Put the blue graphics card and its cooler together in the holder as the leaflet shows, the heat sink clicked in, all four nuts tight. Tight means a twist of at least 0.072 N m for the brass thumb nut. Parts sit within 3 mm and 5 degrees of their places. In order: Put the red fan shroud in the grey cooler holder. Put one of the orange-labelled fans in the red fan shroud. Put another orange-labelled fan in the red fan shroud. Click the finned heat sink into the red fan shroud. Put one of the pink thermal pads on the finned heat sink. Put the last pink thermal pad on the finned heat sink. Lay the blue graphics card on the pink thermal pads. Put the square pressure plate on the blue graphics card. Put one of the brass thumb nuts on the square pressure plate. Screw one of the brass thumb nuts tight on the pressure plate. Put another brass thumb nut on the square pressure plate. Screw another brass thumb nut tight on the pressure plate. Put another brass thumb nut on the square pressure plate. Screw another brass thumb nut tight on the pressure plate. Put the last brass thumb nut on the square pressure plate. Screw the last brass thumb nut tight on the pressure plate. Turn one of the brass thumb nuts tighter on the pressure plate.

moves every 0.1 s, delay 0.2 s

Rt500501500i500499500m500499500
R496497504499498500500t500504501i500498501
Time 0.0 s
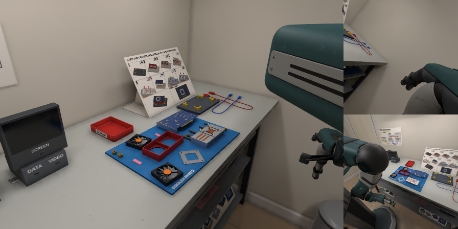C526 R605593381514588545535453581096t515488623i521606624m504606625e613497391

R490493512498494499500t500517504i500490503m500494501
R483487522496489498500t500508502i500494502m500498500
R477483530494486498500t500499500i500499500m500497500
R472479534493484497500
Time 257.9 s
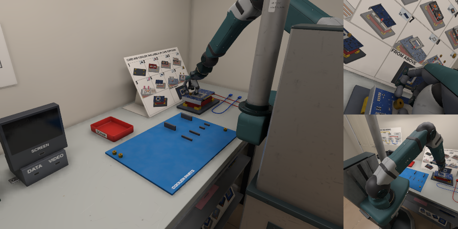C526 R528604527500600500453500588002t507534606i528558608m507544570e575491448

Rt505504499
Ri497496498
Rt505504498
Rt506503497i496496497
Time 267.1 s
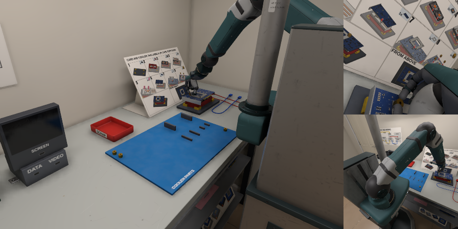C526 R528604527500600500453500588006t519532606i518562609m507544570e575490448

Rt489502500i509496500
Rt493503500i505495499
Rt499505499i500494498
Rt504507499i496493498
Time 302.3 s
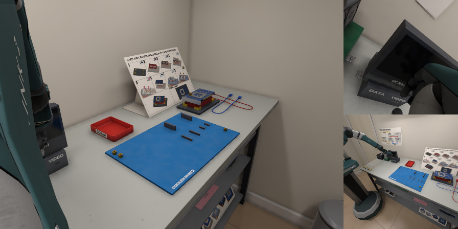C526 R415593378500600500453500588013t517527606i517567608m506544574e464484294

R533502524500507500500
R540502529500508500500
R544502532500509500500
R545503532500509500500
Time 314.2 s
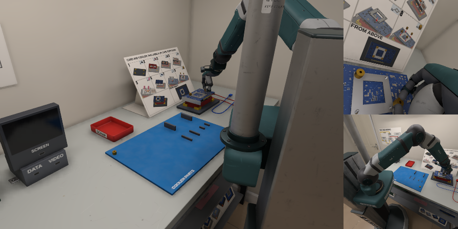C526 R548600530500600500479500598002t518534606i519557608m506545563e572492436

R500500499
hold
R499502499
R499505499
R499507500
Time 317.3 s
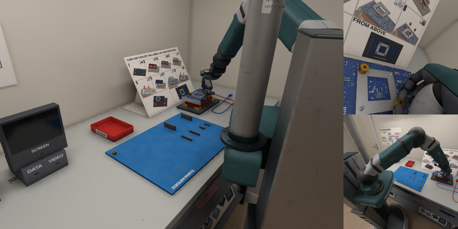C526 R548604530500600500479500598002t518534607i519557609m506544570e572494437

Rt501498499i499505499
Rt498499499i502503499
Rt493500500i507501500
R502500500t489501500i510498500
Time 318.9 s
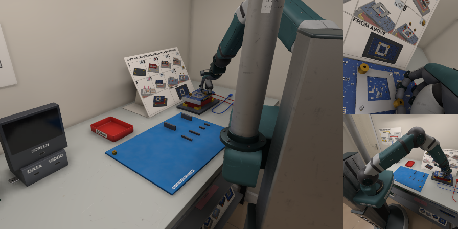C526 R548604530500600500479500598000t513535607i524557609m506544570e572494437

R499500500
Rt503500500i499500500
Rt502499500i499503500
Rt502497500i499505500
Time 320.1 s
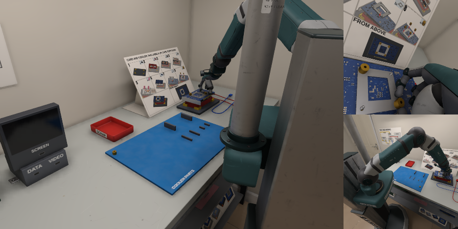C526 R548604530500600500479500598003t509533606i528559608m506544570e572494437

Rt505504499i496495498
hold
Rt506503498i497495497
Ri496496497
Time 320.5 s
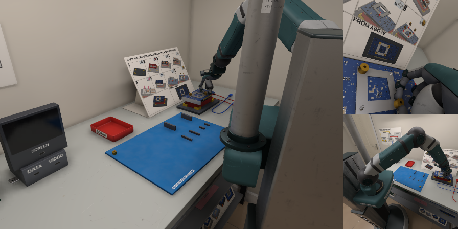C526 R548604530500600500479500598000t510537606i526556609m506544570e572494437

Rt506504497i495496497
Rt506504497
Rt506505497i496495497
Rt506505497
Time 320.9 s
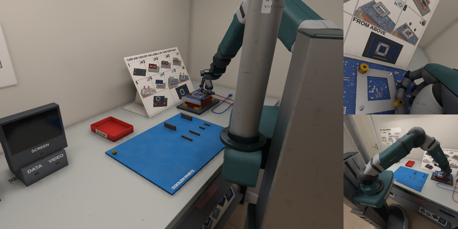C526 R548604530500600500479500598001t514535607i523557609m506544570e572494437

hold
R500500500t503499500i500501500
Rt502498500i500504500
Rt501497500i500505500
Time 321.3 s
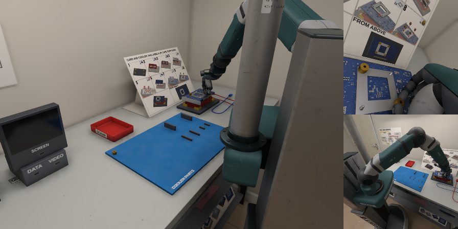C526 R548604530500600500479500598002t519534606i518558609m506544570e572494437

Rt496498500i502503500
R500499500t491500500i507500500
Rt488502500i510497500
Rt491503500i508496499
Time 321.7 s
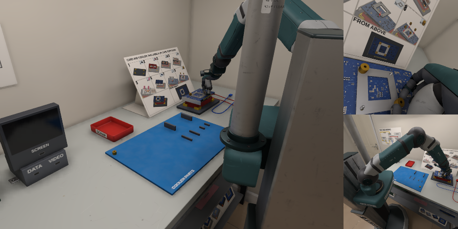C526 R548604530500600500479500598007t520531606i519562609m506544570e572494437

R501500500t496504500i503495499
Rt501506499i498493498
Rt504507498i495492498
Rt505505499
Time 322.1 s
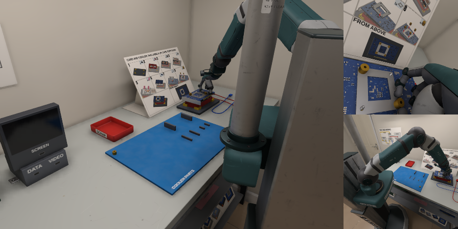C526 R548604530500600500479500598002t509534606i528558608m506544570e572494437

hold
Rt506503498i497496497
Ri496496497
Rt506503498
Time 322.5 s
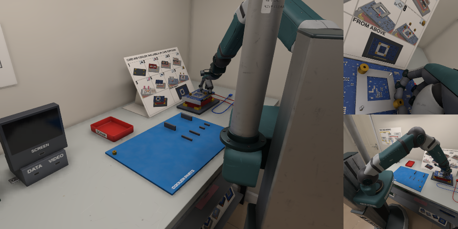C526 R548604530500600500479500598000t511537607i526556609m506544570e572494437

Rt506504497i495496497
Rt507504497
Rt506505497i497495497
Rt505505497
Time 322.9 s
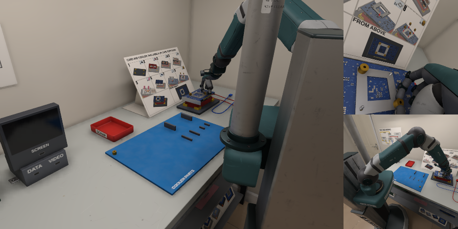C526 R548604530500600500479500598001t514535607i522557609m506544570e572494437

Rt503499500i499500500
R500500500t502498500i499503500
Rt502497500i499505500
Rt499498500i501504500
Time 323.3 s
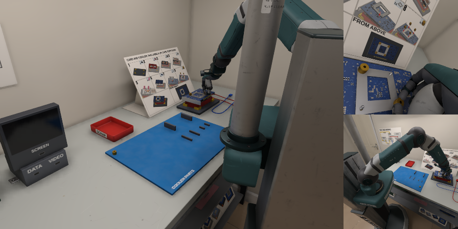C526 R548604530500600500479500598002t520534606i519558609m506544570e572494437

Rt493500500i505501500
Rt489501500i509498500
Rt488502500i509496500
Rt493503500i505495499
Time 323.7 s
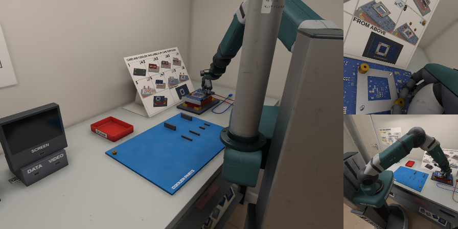C526 R548604530500600500479500598007t519531606i520562609m506544570e572494437

Rt499505499i500494498
Rt504507499i496493498
Rt505507498i496493498
Rt505504499i497495499
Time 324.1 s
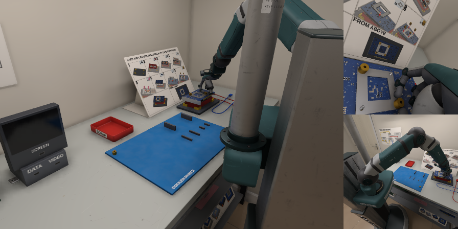C526 R548604530500600500479500598001t508535606i528557608m506544570e572494437

Ri497496498
Rt506503498i496496497
Rt507503498i496496497
Rt507504497i496496497
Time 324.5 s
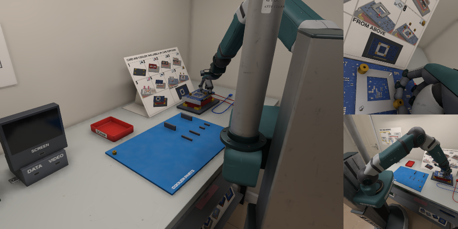C526 R548604530500600500479500598000t511536607i526555609m506544570e572494437

Rt507505497i496496497
Rt506505497i496495497
hold
Rt504506498
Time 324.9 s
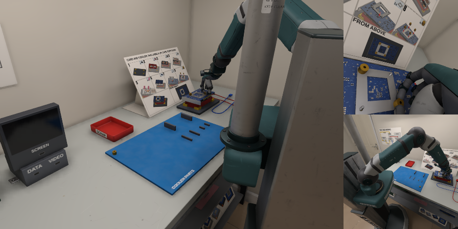C526 R548604530500600500479500598002t516534607i521557609m506544570e572494437

Rt502499500i500502500
Rt502498499i499505500
Rt501498499
R500500500t496499500i504503500
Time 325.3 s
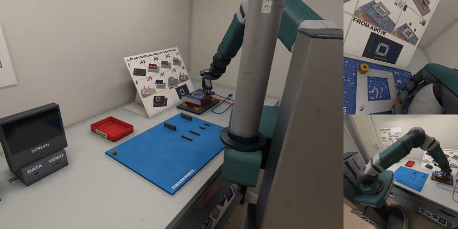C526 R548604530500600500479500598003t520534607i518558608m506544570e572494437

R501500500t491500500i508499500
Rt488501501i511496500
Rt491502500i507496500
Rt497504500i502495499
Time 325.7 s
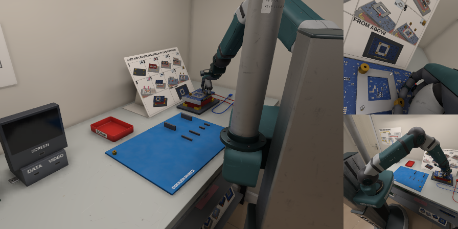C526 R548604530500600500479500598006t517532606i522562609m506544570e572494437

Rt502507499i497493498
Rt505508498i495492497
Rt505505499i496494498
hold
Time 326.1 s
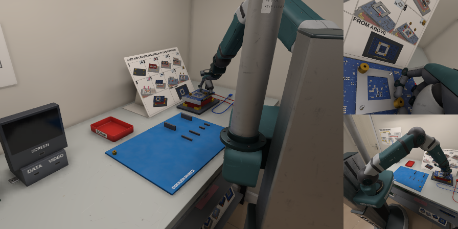C526 R548604530500600500479500598000t509536606i528556608m506544570e572494437

R500500500t505503498i496496497
Rt506503497
Rt506503497i495496497
Rt507504497
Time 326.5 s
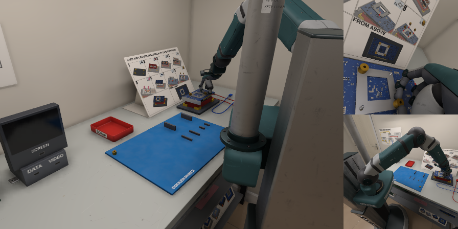C526 R548604530500600500479500598000t511537607i526556609m506544570e572494437

Rt507505497i496495497
hold
Rt505506497
Rt502499500i499501500
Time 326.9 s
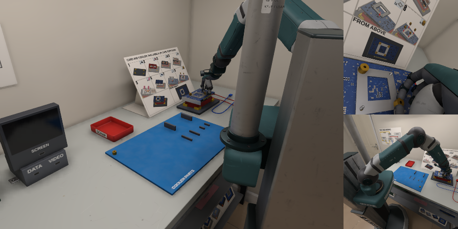C526 R548604530500600500479500598002t517534606i521558609m506544570e572494437

Rt502498500i499504500
Rt501498500i499505500
R500500500t498498499i502503499
Rt492500500i506501500
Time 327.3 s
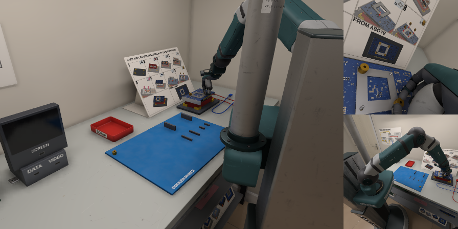C526 R548604530500600500479500598004t520533606i518559609m506544570e572494437

Rt489501500i510497500
Rt489502500
Rt495503500i504495500
Rt500506499i499494498
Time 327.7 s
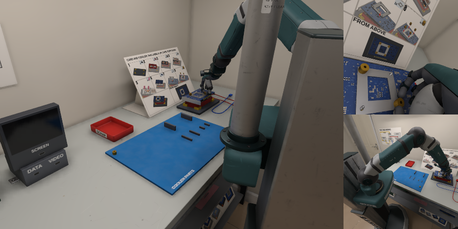C526 R548604530500600500479500598006t514532606i524562609m506544570e572494437

Rt504508499i496492498
Rt506506499
hold
Ri497496497
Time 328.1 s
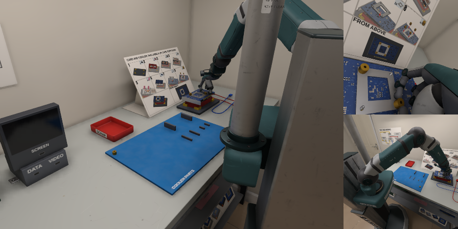C526 R548604530500600500479500598000t510537606i527555608m506544570e572494437

Rt506503497i496496497
Rt506503497i495496497
R501500500t507504497
Rt507505497i496495497
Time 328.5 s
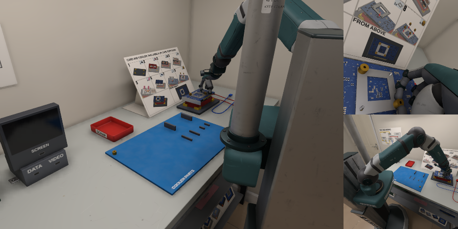C526 R548604530500600500479500598000t511536607i525556609m506544570e572494437

Ri497495497
Rt505505497
Rt503500500i499500500
Rt502499500i499503500
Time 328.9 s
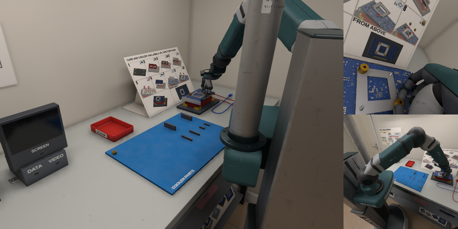C526 R548604530500600500479500598002t518534606i519558609m506544570e572494437

Rt502498500i499505500
Rt499498499i500504499
R500500500t495499499i505502499
Rt490500500i509498500
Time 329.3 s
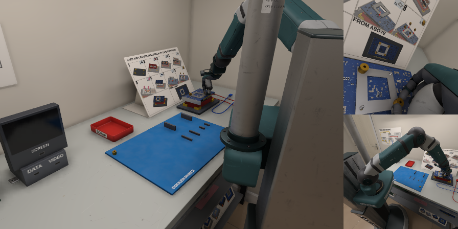C526 R548604530500600500479500598005t520533606i518560609m506544570e572494437

Rt489502500i510496500
Rt492503500i506495500
Rt498505500i501494499
Rt503507499i497493498
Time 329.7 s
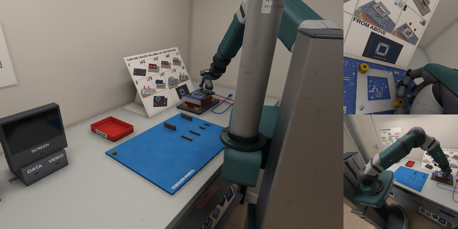C526 R548604530500600500479500598005t512532606i526561608m506544570e572494437

Rt505507499i495493498
Rt505504499
hold
Rt505503498i496496497
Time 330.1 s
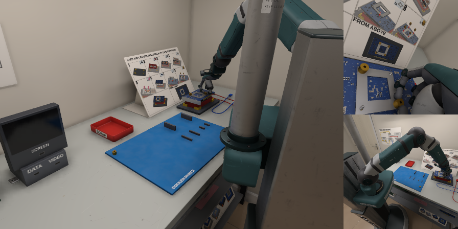C526 R548604530500600500479500598000t510537606i527555608m506544570e572494437

Rt506503498
Rt507504497i496496497
Rt507504497i496495497
Rt506505497i496495497
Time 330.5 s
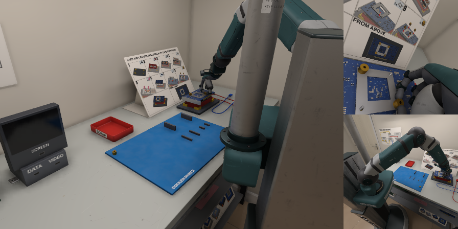C526 R548604530500600500479500598000t513536607i524557609m506544570e572494437

Rt505505497
Rt504506497
Rt502499500i499501500
Rt502498500i499504500
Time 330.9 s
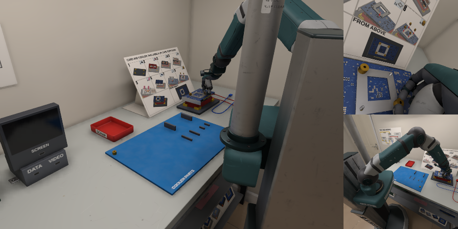C526 R548604530500600500479500598002t518534606i519558609m506544570e572494437

R500500500t501498500i499505500
Rt497498499i503503499
Rt492500500i508500500
Rt488501500i510497500
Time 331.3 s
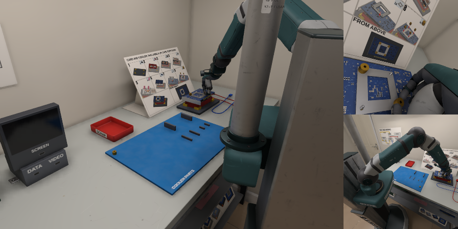C526 R548604530500600500479500598005t521532606i518561609m506544570e572494437

Rt490503500i507496500
Rt496504500i503495499
Rt502506499i499493498
Rt505507499i496492498
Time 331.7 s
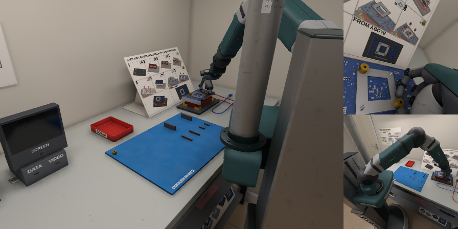C526 R548604530500600500479500598004t509533606i527560609m506544570e572494437

Rt505505499
hold
Rt505504498i496496498
Rt506503497
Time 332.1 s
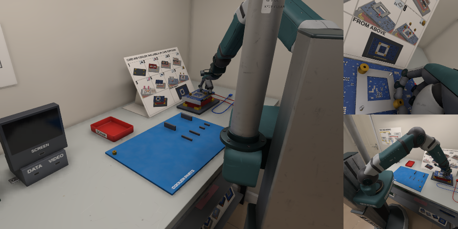C526 R548604530500600500479500598000t510537607i527555608m506544570e572494437

Rt507503497i495497497
Rt507504497i495496497
Rt507505497
Ri497495497
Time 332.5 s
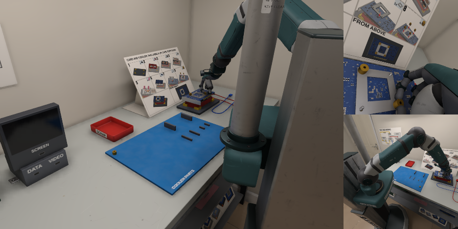C526 R548604530500600500479500598000t513535606i524556609m506544570e572494437

R501500500t505505497
Rt503499500i499500500
Rt502498500i499503500
Rt501498500i499505500
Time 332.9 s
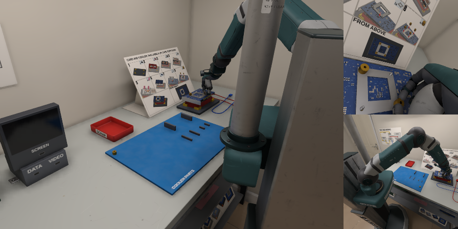C526 R548604530500600500479500598002t519534606i518558609m506544570e572494437

Rt498498499i501504499
Rt494499500i506501500
Rt489501500i509498500
Rt489502500i509496500
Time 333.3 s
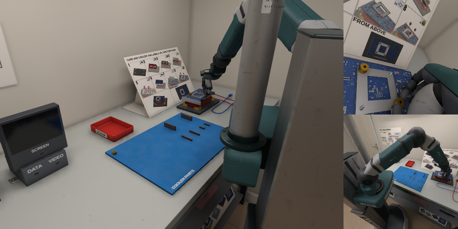C526 R548604530500600500479500598006t520532606i518562608m506544570e572494437

Rt493503500i505495500
Rt499505500i500494499
Rt504507499i496493498
Rt505507498i495493497
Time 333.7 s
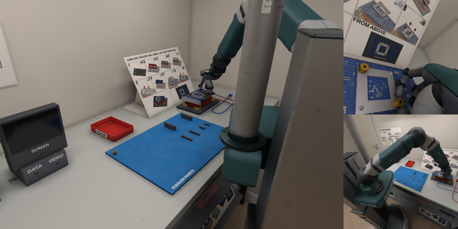C526 R548604530500600500479500598003t508533606i528559608m506544570e572494437

Rt505504499i497495498
Ri497495498
Rt506503498i497496497
Rt506503498i496496497
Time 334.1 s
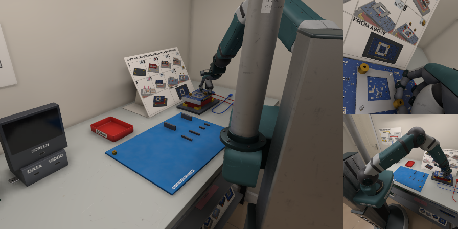C526 R548604530500600500479500598000t510537606i526556609m506544570e572494437

Rt507504497i496496497
Rt507504497i496495497
Rt506505497i496495497
R500500500t505505497
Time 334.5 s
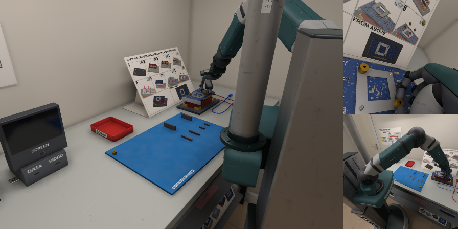C526 R548604530500600500479500598001t514535607i523557609m506544570e572494437

hold
Rt502499500i499502500
Rt502498500i499505500
Rt501498500
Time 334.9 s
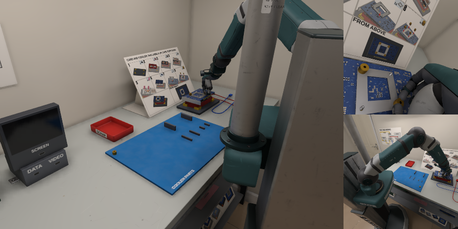C526 R548604530500600500479500598002t519534606i518557609m506544570e572494437

R500500500t496499500i503503500
Rt491500500i508499500
R501500500t488502500i511497500
Ri507496500
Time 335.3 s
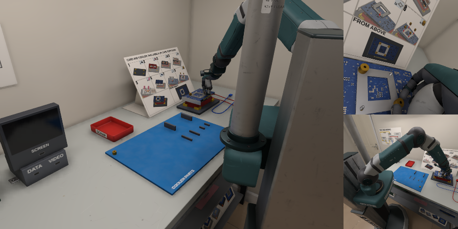C526 R548604530500600500479500598006t520532606i518562609m506544570e572494437

Rt497504499i502495499
Rt502506499i497493498
Rt505508498i496492497
Rt505505499
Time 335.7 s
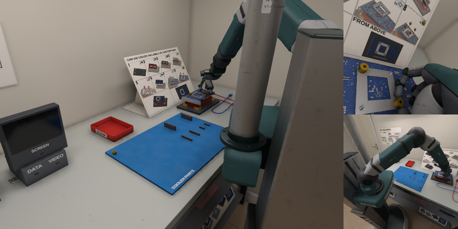C526 R548604530500600500479500598002t508534606i528558609m506544570e572494437

Ri497495498
Rt505503498i496496497
Rt506503498i495496497
Rt507503498i495496497
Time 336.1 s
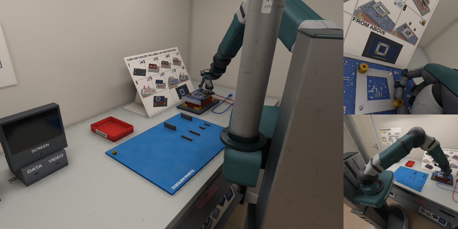C526 R548604530500600500479500598000t511537606i527555609m506544570e572494437

Rt507504497i496496497
Rt506505497i496495497
Rt506505497
hold
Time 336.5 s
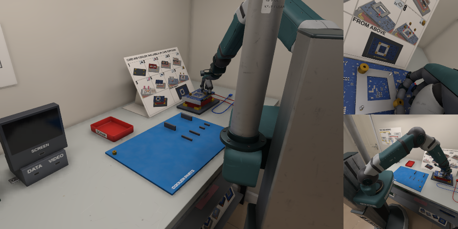C526 R548604530500600500479500598001t515535607i522557609m506544570e572494437

R499500500t503499500i499501500
Rt502498500i499504500
Rt501498500i499505500
Rt498498500i502503500
